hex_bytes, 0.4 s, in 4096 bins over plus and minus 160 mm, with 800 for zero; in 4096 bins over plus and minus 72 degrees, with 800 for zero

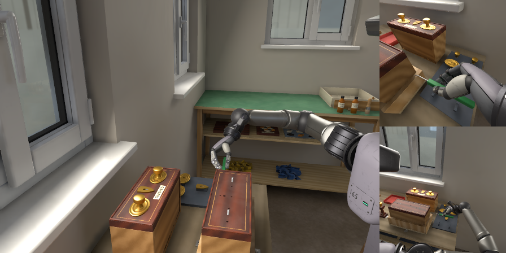R 118 473 904, 14 71 -69, -96 26 7, 7, tips 13 27 105, 18 47 105, 4 47 106, -11 42 102. Base. Camera 603, 0 34 94, 100 0 0

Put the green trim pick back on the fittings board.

6298C1A097E37FE815FFF800800800800800800800800800800800800800800800
